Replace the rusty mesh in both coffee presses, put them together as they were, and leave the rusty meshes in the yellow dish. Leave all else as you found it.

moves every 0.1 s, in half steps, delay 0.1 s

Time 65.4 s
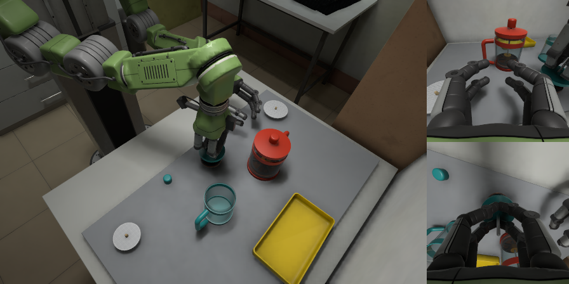C553 R499627341501600500536500593000t519497644i518506644m482502644r482494644e431586369 L525625367553524419416500445030t518523647i518477647m482477647r482523647e436620470

R497516503500382503500i500457467e497510503
R496516501500382503500t500499503i500499503m500502503r500501503e500514500 Le500498500
R496516501501382501500e497512503
R496518501501382501500i500498502m500501502r500502502e496508501 Le500502500
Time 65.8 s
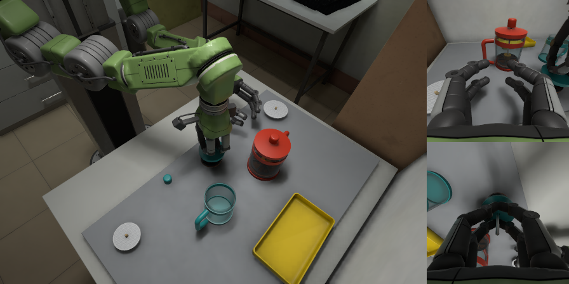C553 R499627340500600499451501587000t519495646i518506646m482504646r482493646e431587369 L525625367553524419416500445030t518523647i518477647m482477647r482523647e436620470

R496520501501382501500t500508497i500488495m500488495r500512495e497514503 Le500502500
R496522501501382501500t500521488i500470482m500470481r500530482e496514504
R496522501500382503500t500532478i500457466m500457465r500543466e496508501 Le500504500
R494518503500390503500t500530478i500458467m500459466r500542467
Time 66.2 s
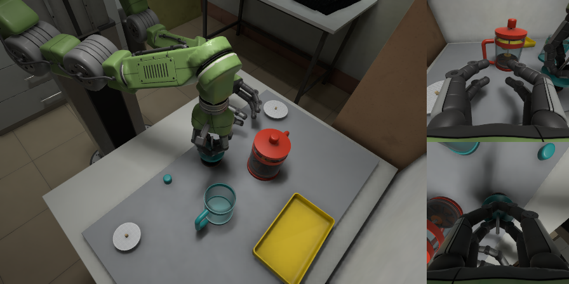C553 R499627341501600500402501519000t519496646i518506646m482503646r482494646e431586369 L525625367553524419416500445030t518523647i518477647m482477647r482523647e436620470

R494504503501430501500t500526483i500463473m500464473r500537474
R497492503501474501500t500522487i500468479m500468479r500532480
R497490500t500519489i500471482m500472482r500529483
R496490501500498500500t500520488i500470481m500471481r500530481
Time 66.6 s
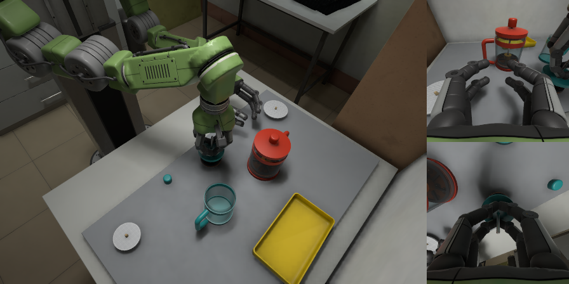C553 R499626341500600500402500478000t519496646i518506646m482503646r482494646e431586369 L525625367553524419416500445030t518523647i518477647m482477647r482523647e436621470

Rt500521487i500469480m500470480r500531480
R497498503t500522487i500468479m500469479r500532479
Rt500523486i500467478m500468478r500533478
Rt500524485i500466477m500467476r500534477
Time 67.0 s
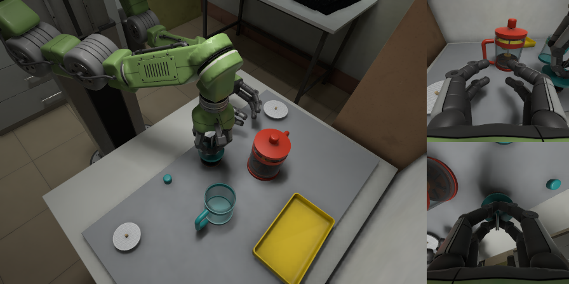C553 R499626341500600500403500477000t519496646i518506646m482503646r482494646e431586369 L525625367553524419416500445030t518523647i518477647m482477647r482523647e436621470

Rt500521487i500469480m500470479r500531480
R500500500t500514492i500477487m500478487r500522487
Rt500507495i500487493m500488493r500513493
Rt500500498i500498498m500498498r500502498
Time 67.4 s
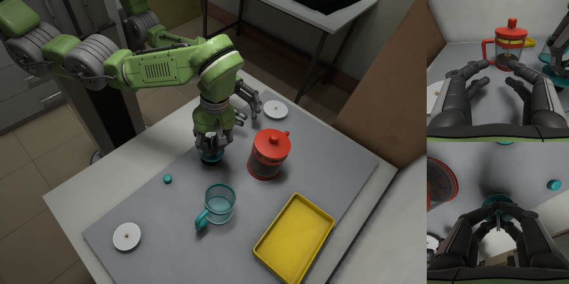C553 R500626341500600500403500477000t519496646i518506646m482503646r482493646e431586369 L525625367553524419416500445030t518523647i518477647m482477647r482523647e436621470

Rm500499498
Rt500501499i500498499
R497498500500518500500t500498500i500501500m500501499r500499499e501508499 Le501498499
R497498500500552500500t500483502i500516502m500516502r500485502
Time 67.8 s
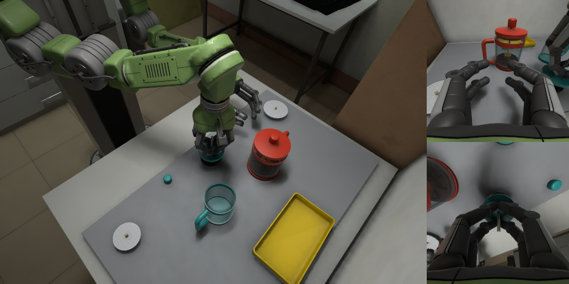C553 R500626341500600500402500479000t519494645i518507646m482505645r482492646e431586369 L525625367553524419416500445030t518523647i518477647m482477647r482523647e436621470

R497498500500582500500t500469502i500532502m500533502r500469502
R496498501500602500500t500467500i500534501m500536501r500467501
R496498501500610500500m500525499
R499500501500612500500t500491499i500511499r500489499
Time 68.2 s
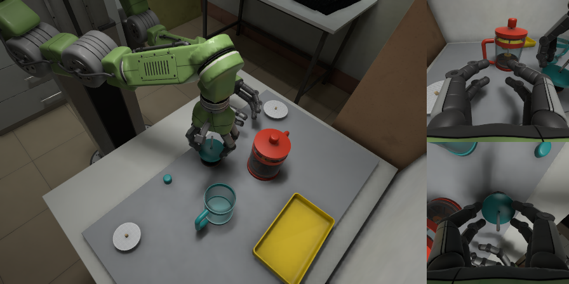C553 R499626341500600500410500543059t519462647i518537648m482536648r482463648e431584369 L525625367553524419416500445030t518523647i518477647m482477647r482523647e436621470

R499500501500614500500m500503499r500497499
R497498500500614500500i500500499
R497498500500612500500t500501500e497484503
R499498501500612500500e499494501
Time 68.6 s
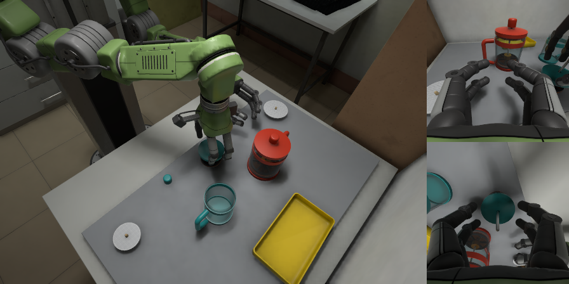C553 R500626341500600500484500599069t519457646i518542647m482543646r482458646e429578370 L525625367553524419416500445030t518523647i518477647m482477647r482523647e436620470

R497500503500614500500e501500501
R496500501500614500500t500501500i500499500m500499500r500501500e500502500
R497498500500606500500e500500500
R499498501500594500500e503498500
